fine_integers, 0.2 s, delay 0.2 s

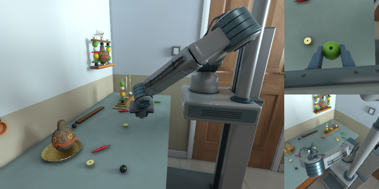R 377 161 114, 15 -68 -71, -97 -22 0, 36. Base. Camera 229 862 434, 20 -94 -28, -98 -21 1
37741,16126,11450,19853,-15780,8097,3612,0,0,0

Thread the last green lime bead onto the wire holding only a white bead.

41735,6233,17570,20765,-14815,8579,3037,6,0,-1
